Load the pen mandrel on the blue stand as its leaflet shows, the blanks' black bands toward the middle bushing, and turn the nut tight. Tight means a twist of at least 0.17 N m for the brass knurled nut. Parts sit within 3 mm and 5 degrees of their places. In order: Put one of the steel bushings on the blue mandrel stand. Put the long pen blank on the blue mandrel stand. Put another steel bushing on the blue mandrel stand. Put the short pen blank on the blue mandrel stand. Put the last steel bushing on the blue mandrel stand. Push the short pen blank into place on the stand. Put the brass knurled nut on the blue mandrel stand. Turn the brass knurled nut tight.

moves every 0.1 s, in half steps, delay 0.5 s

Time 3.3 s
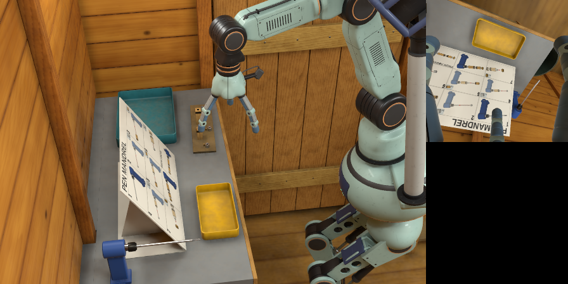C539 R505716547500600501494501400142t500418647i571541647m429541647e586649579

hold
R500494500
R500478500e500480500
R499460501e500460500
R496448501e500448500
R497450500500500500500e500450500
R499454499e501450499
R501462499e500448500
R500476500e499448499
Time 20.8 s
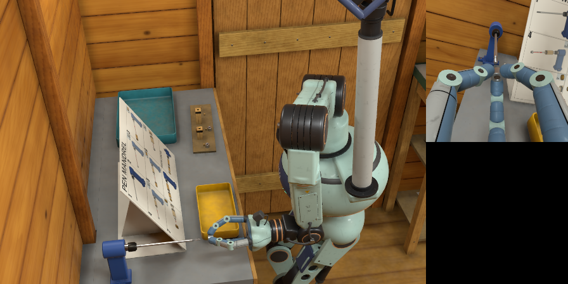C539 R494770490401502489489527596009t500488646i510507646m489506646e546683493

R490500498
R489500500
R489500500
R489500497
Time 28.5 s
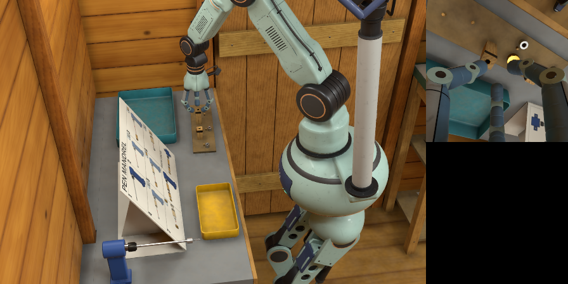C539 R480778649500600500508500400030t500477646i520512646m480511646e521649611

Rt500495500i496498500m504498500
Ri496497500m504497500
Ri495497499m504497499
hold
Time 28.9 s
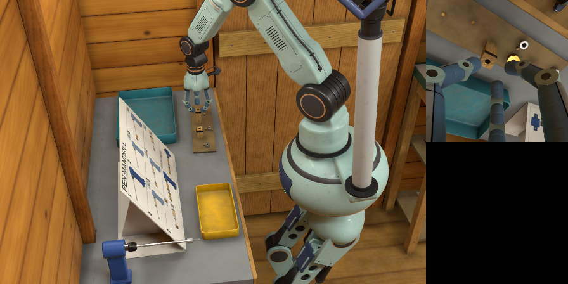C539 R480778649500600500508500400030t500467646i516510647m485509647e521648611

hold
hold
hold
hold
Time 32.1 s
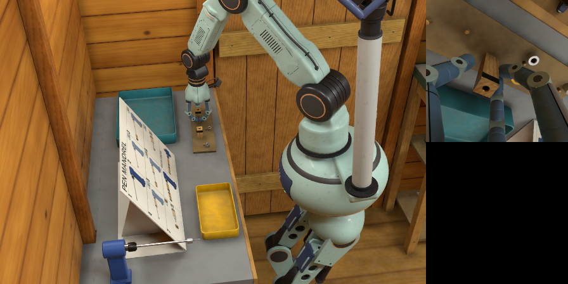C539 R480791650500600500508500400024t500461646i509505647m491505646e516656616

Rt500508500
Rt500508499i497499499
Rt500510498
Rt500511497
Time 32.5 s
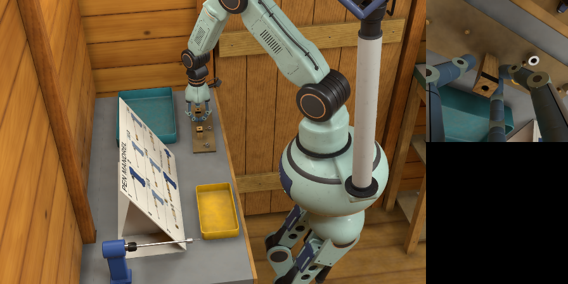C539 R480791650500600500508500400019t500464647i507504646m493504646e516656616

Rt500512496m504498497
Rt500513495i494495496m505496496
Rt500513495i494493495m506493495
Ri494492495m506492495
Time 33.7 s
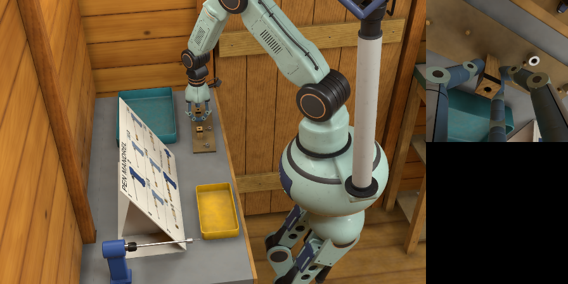C539 R480790650500600500508500400012t500474647i506505645m494505645e516656616

hold
hold
R501488477507490499500
R503476448516480496500
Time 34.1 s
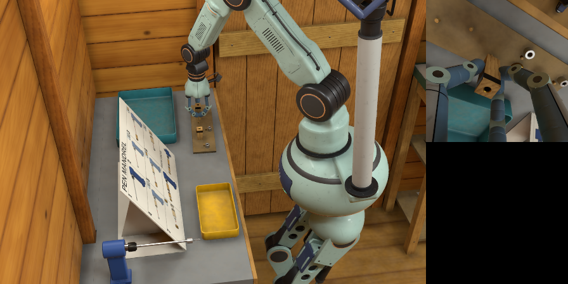C539 R480784650500600500508500400012t500474647i506505645m494505645e518653614

R505464415523466495500
R508460391527454497500
R508466377526448495500
R510476367524444494500
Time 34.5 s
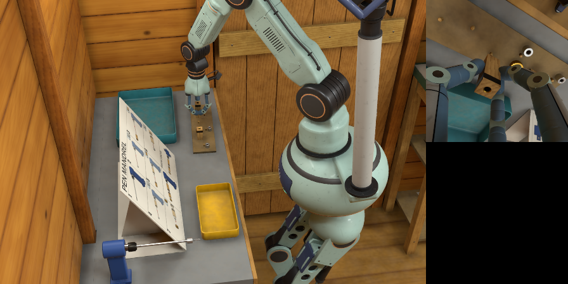C539 R481783650500600501509501400012t500474647i506505645m494505645e519651613

R510488364523442492500
R508496366523442492500
R510502373521446494500
R509504379521448496500
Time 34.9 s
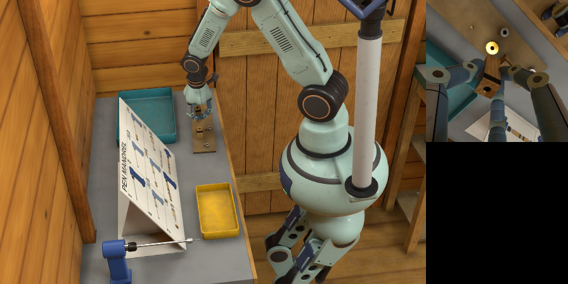C539 R482775630499598519537517409012t500474647i506505645m494505645e523642597

R509506381523448498500
R509508387525452501500
R508508388527454505500
R509506390527454508500
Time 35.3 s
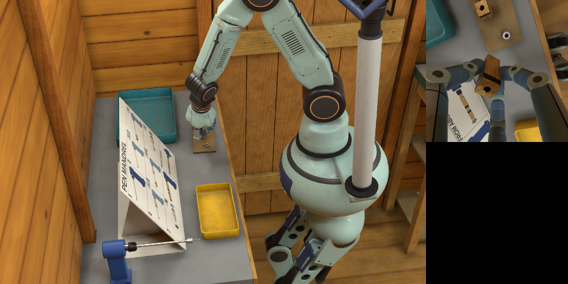C539 R483772602493593535572529437012t500474647i506505645m494505645e528636578

R515506390526452514500
R518506390528450518500
R522504386529448522500
R525504386530444526500
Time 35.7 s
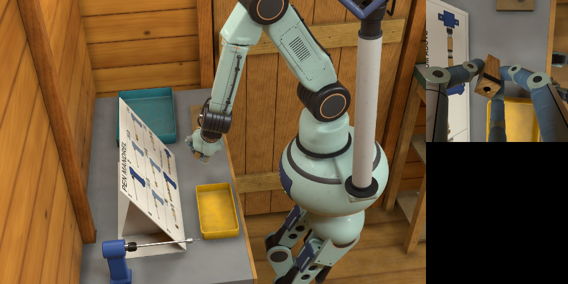C539 R485773576477585547589538475012t500474647i506505645m494505645e527638562

R529504388529442531500
R532502391526442533500
R535500391526442536500
R537498394526442539500
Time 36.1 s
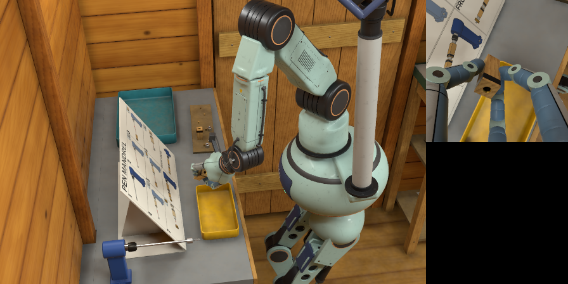C539 R487774552450570550586549517012t500474647i506505645m494505645e528644541

R539498398523444542500
R539498398521446543500
R534500411519454540500
R525500427516464534500
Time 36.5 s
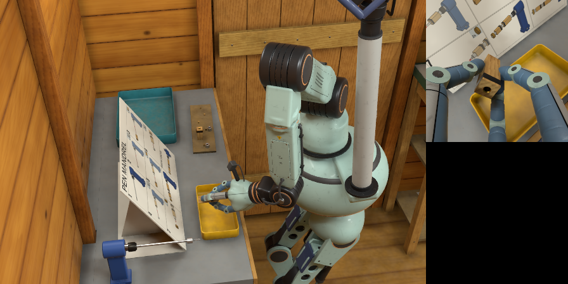C539 R493774526417545534556557560012t500474647i506505645m494505645e538656515

R504500455511478523500
R485500478505488511500
R483500494
hold
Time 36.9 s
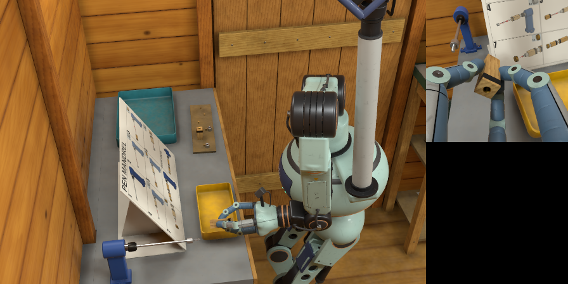C539 R501772502401513501508555583012t500474647i506505645m494505645e552675495

R499500501500500503500
hold
R500500500500500500500
R500498500
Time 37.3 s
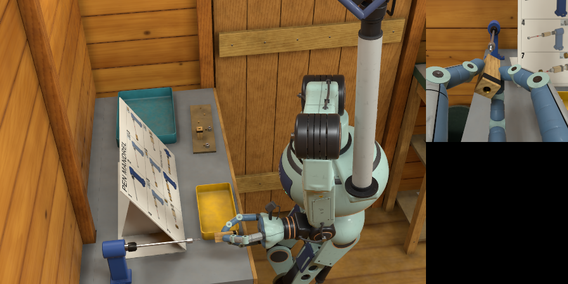C539 R502772493401500487488550586012t500474647i506505645m494505645e554686489

R496498498
R492498497501500499500
R489498497
R489498497
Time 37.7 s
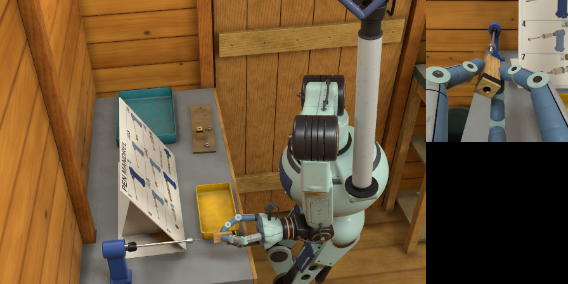C539 R502772493401499486488550586012t500474647i506505645m494505645e553687489

R489498500
R489500500
R489500497
R489500497
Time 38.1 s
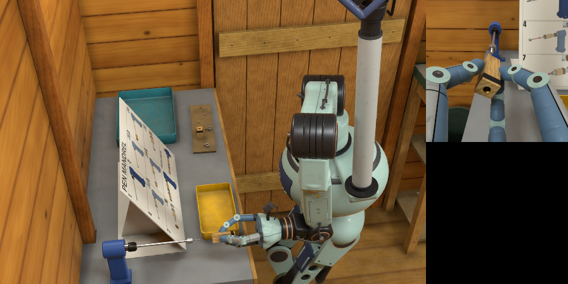C539 R501772493401499486488549586012t500474647i506505645m494505645e552686490

R489500500
R489500500
R489500500
R490500498
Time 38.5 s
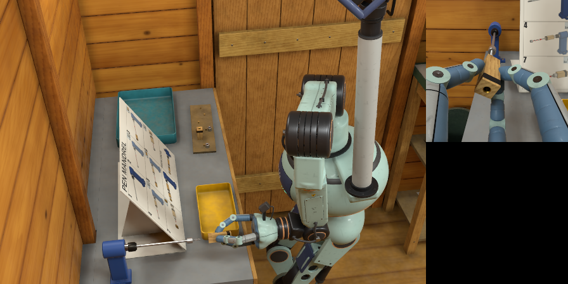C539 R498771492401499486488549586012t500474647i506505645m494505645e550686491

R490500498
R489500500
R487500498
R487500498
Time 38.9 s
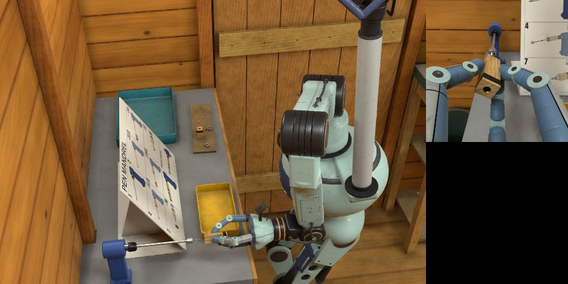C539 R496771492401499486488549586012t500474647i506505645m494505645e547686491

R490500498
R490500498
hold
hold
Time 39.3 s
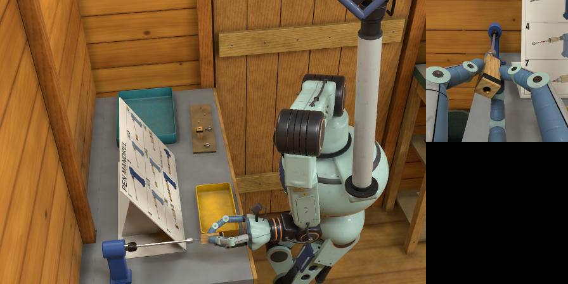C539 R494771492401499486488549586012t500474647i506505645m494505645e545685492

hold
R487500498
R472500496
R461500496
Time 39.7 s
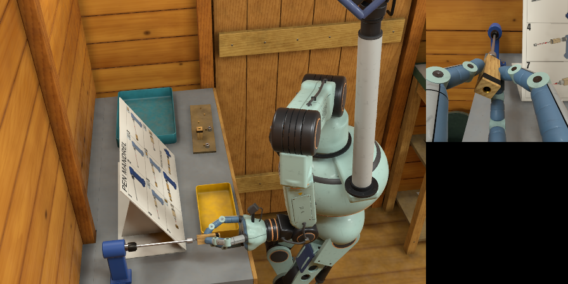C539 R491771491401499486488549586012t500474647i506505645m494505645e543685493

R458500496
R456500494
R456500494
R456500494
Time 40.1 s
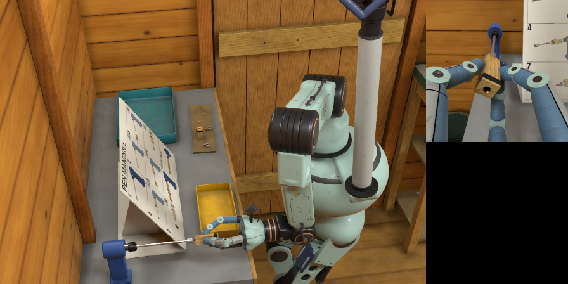C539 R489771491401499486488549586012t500474647i506505645m494505645e541685494

R462500495
R477500496
hold
hold
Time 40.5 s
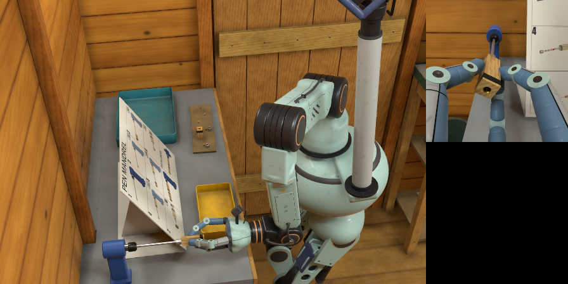C539 R479771490401499487488549586012t500474647i506505645m494505645e534685497

Rt500493500i504502500m496502500
Rt500495499
Rt500496498
Rt500494499i504502500m496501500
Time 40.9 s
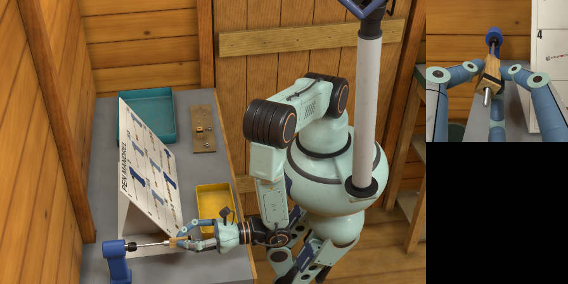C539 R473771489401499486488549586012t500474647i507505645m494505645e529685500

Rt500493501i504501500m496501500
Ri504501499
R499500501i504502500m496502500
Rt500500501i505503501m495503501
Rt500501500m495503501
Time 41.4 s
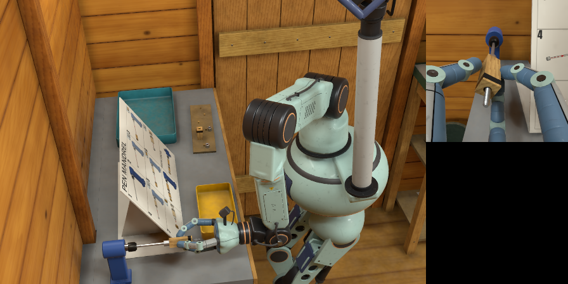C539 R473771489401499486488549586020t500470646i510507645m491507645e528685500

hold
Ri502500501m498501501
hold
R503500500t500502500i512506501m488506501
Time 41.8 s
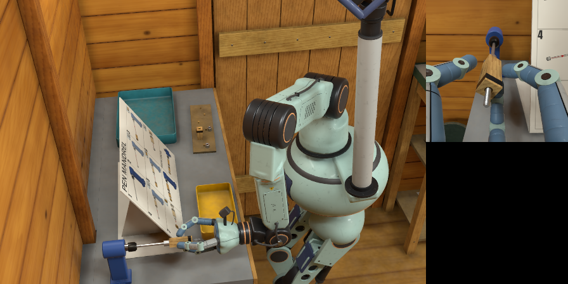C539 R473771489401499486488549586030t500463647i514509644m487508645e528685500

R521500502
R542500504
R558500506
R565500508
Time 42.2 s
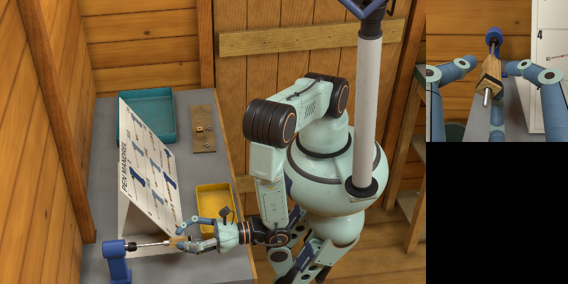C539 R473771489401499486488549586036t500464647i518511646m482511646e528685500

R562500513500502497500
R549498520496506493500
R528498542486516483500
R507500562478526471500
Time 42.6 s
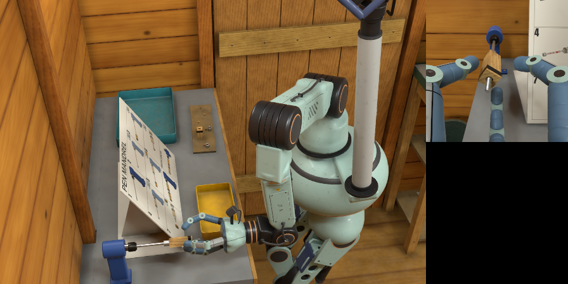C539 R477771490401499486488549586050t500466647i528516647m472516647e532685498

R490500580473536462500
R482502589472542458500
R480506590472546455500
R480506590470550457500
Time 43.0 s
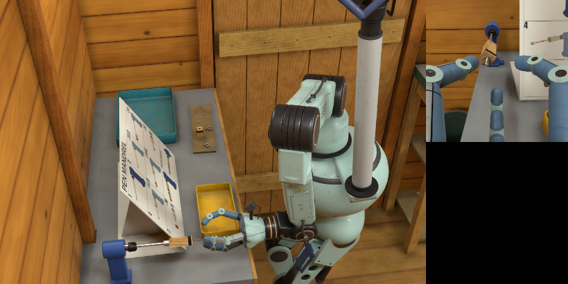C539 R490771493401502488490551586052t500466647i529517647m471517647e542684494

R480506590470550459500
R483506593472552461500
R486506593470554462500
R486504593470554465500
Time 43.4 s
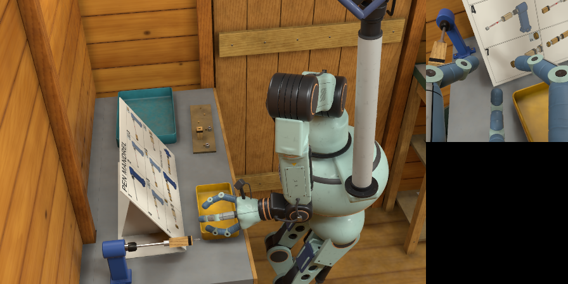C539 R489772512406531512530564571052t500466647i529517647m470517647e541669503

R489502593470552471500
R492502590470550474500
R495502579474544481500
R495500562479534487500
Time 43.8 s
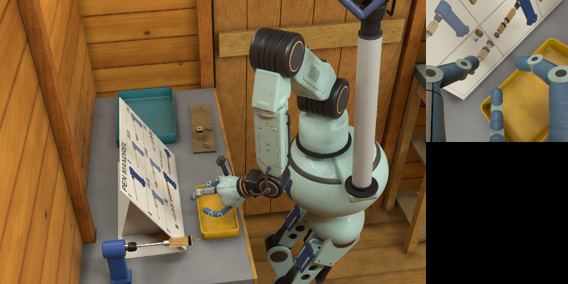C539 R486775533429561534570561537052t500466647i529517647m470517647e533652523

R498500532490518493500
R500500511497506497500
hold
hold
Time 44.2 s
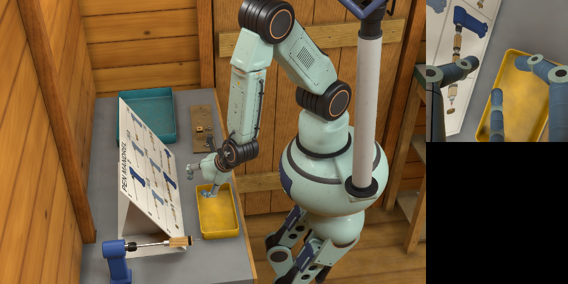C539 R484776551455580539587549498052t500466647i529517647m470517647e528642545

hold
B500505500
B500513500
B500521499
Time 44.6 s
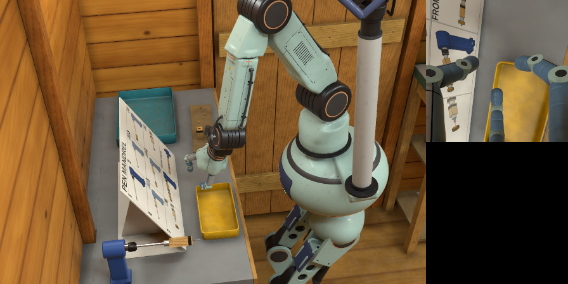C539 R484776559467587537588542480052t500466647i529517647m470517647e528639553

B500526499
B500526500
R500500500 B500521500
B500513500
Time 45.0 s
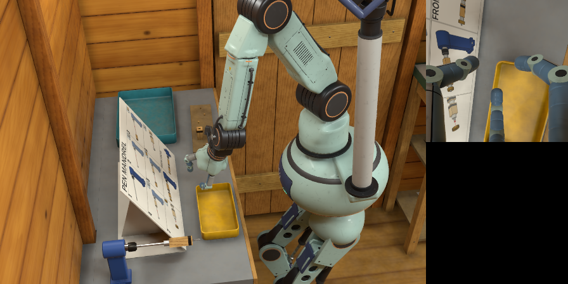C539 R484776559467587537588542480052t500466647i529517647m470517647e528639552

hold
hold
hold
hold
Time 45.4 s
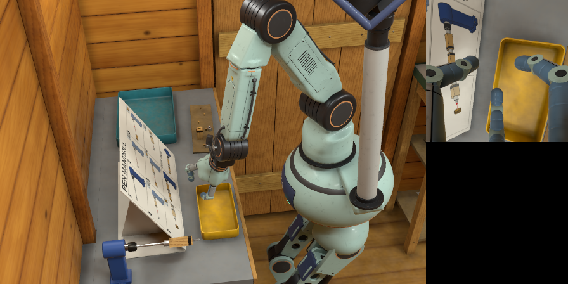C539 R485776547467587537588543480052t500466647i529517647m470517647e529639542

hold
hold
hold
R499502520494510497500
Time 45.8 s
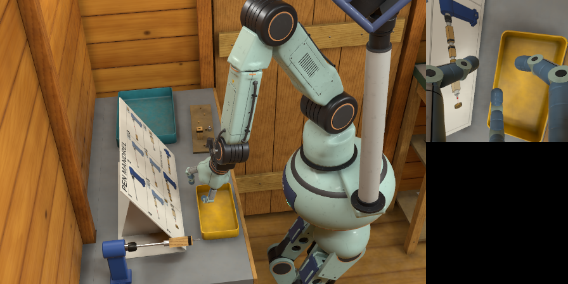C539 R486776545467587537588543480052t500466647i529517647m470517647e529639539

R499504542489522494500
R499506569480536491500
R501508589475548491500
R501512603472558493500
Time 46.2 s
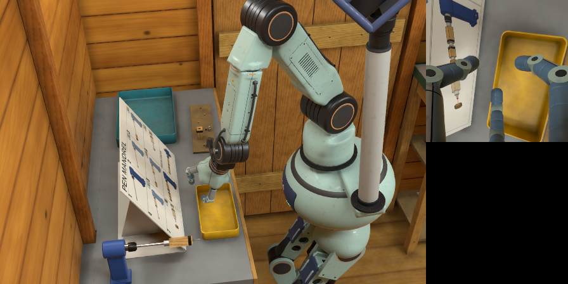C539 R486776545467587537588543480052t500466647i529517647m470517647e529639539

R499514610473562498500
R499516616477564499500
R502518619479566501500
R502522622482568501500
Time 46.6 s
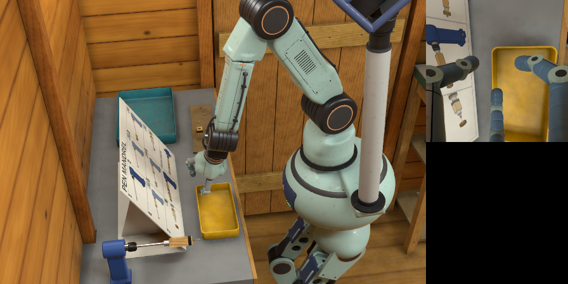C539 R486778557479592533584535458052t500466647i529517647m470517647e528638545

R503524623482568501500
R505526622482566501500
R502524616483562502500
R501520589486548502500
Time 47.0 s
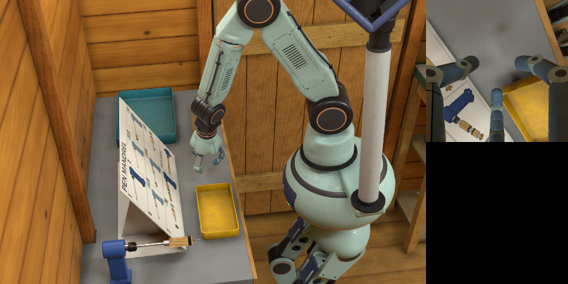C539 R486781578492597522560522423052t500466647i529517647m470517647e525639562

R502514561489534502500
R502506531493516501500
hold
hold
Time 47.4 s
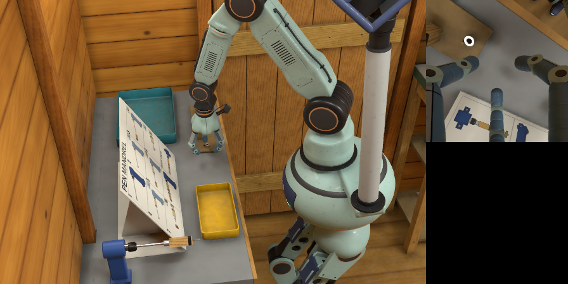C539 R488786604500600509514509401052t500466647i529517647m470517647e520644581

hold
R499502499t500506500i495497500m505497500
R500506497501500499500
R500508497t500506500i495497500m505497500
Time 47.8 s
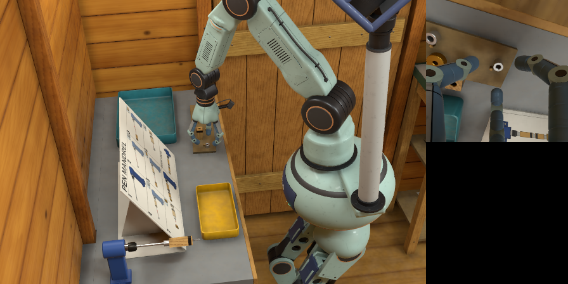C539 R488789619500600499487499401052t500466647i529517647m470517647e519649593

R500510497t500506500i495497500m506497500
R500510497t500501499i499499499m502499499
R499510499t500505499i494496498m507496498
R500510500t500501500i499500500m502499500
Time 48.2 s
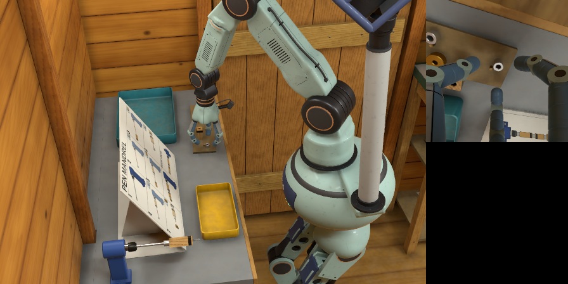C539 R488789618500600500487500401050t500467647i529516647m471516647e519649593

R500508500t500506499i493496498m507496498
R500508500t500509497i489494496m511494495
R500510500t500500501i500500501m499501500
R500510500t500497501
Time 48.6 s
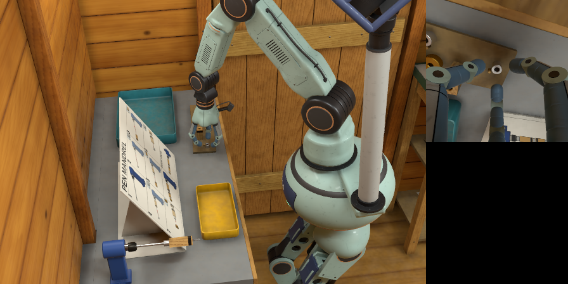C539 R488792618500600500487500401036t500474646i523513646m478513647e518651593

R500510500m493504503
R500508500
Rt500499500
R500500500
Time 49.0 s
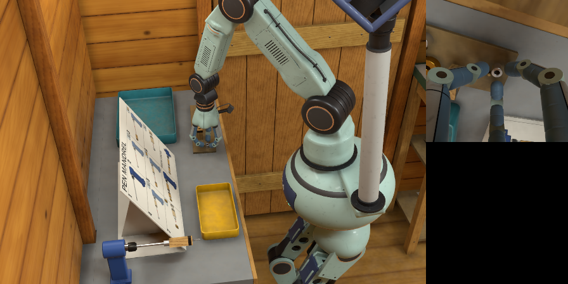C539 R488793618500600500487500401022t500480645i517509645m484509645e517652593

hold
Ri501501500
hold
hold
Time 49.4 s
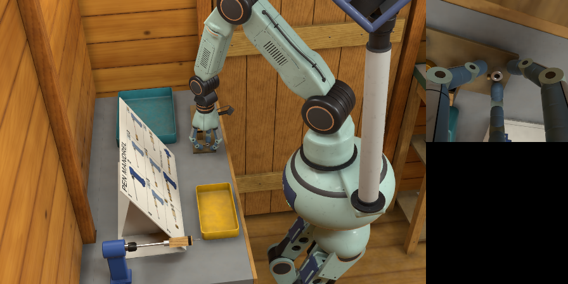C539 R488795618500600500487500401030t500477646i520512646m480512646e516653594

Ri501501500
Rt500504500i497498500m504498500
hold
Rt500504500i496498500
Rt500504500i496498500m504498500
Rt500504500i496498500m504498500
Rt500504500i496498500m504498500
Rt500504500i496498500m504497500
Rt500504500i496497500m504497500
Rt500504500i496497500m504497500
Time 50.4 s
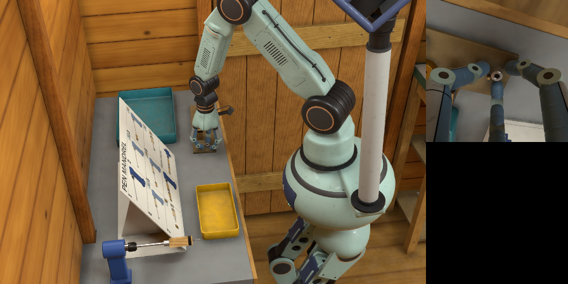C539 R488795618500600500487500401023t500481646i517510646m484510646e516653594

Rt500502499i498498499m502499499
Rt500506497i492495495m508495495
Rt500511494i486492491m514492491
R500500500t500513493i484491490m516491490
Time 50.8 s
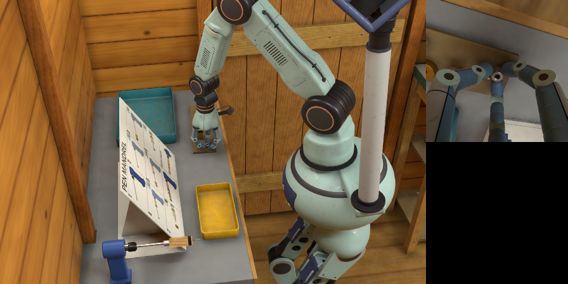C539 R488795618500600500487500401014t500485646i513508647m487508646e516653594

R500490500i485492491
R500480500t500512494
R500468500
R500462500t500511494
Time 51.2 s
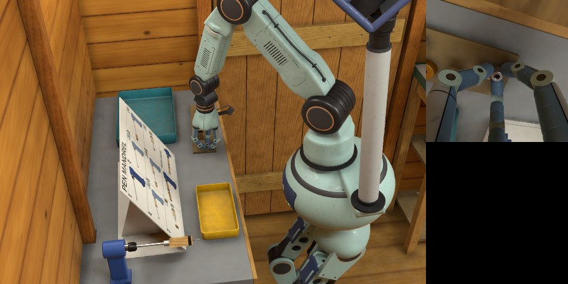C539 R488795618500600500487500401010t500487646i512507646m489506646e516653594

R500474500
hold
R500500500
hold
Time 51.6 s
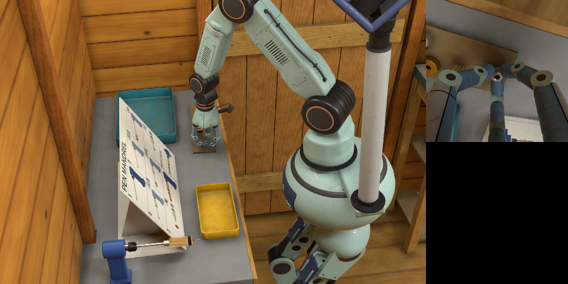C539 R488792618500600500487500401009t500488646i511507646m490507646e517652593

R500500497
R499496479504490499500
R500492456510476499500
R499488429516460496500
R500486407519448494500m514490490
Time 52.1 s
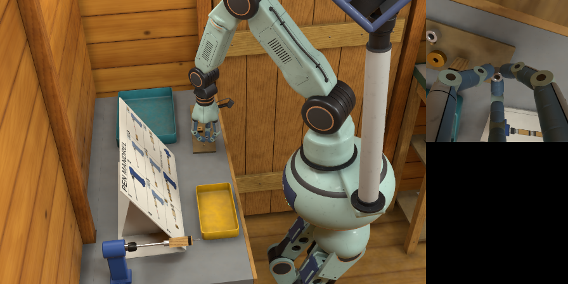C539 R488788618500600500487500401009t500488646i511507646m490507646e520648591

R499484394519440494500
R501484390519436494500
R502486388520436495500
R501486390521436496500
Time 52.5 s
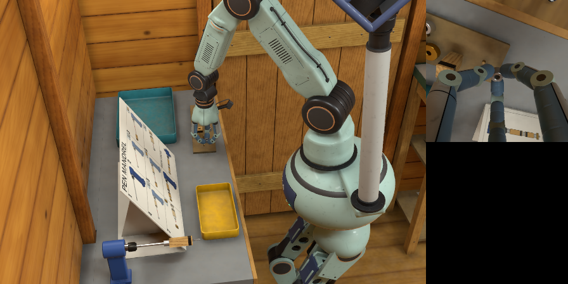C539 R488787613501600504495504400009t500488646i511507646m490507646e520647588

R501488392523436498500
R500490395525438501500
R500492398528442504500
R500494401528444507500
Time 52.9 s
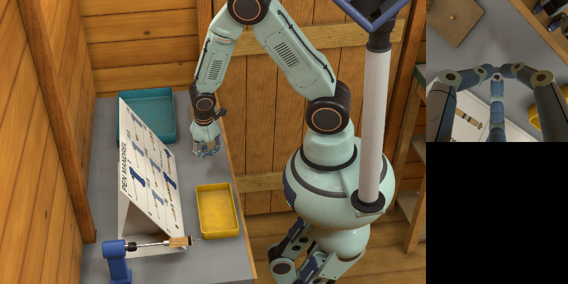C539 R488783592500598519538517409009t500487646i511506646m490506646e521642570

R502496402531444509500
R502498402532446514500
R503498404532446519500
R504496405533446524500
